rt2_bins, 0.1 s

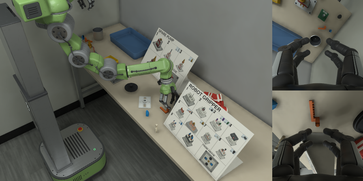R 504 -551 78, -1 -31 -95, 100 -4 0, 27, tips 18 -21 146, 18 22 146, -18 22 146, -18 -21 146. L 524 457 318, 0 -1 -100, -50 87 -1, 40, tips 18 28 146, 18 -28 147, -18 -28 146, -18 28 146. Base. Camera -256 -1252 1124, 43 60 -68, 81 -59 -1

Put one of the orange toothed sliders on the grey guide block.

0 128 128 121 128 128 128 201 128 128 128 128 128 128 128 128 128 128 128 128 128 128 128 128 128 128 174 128 128 128 128 128 128 128 128 128 128 128 128 128 128 128
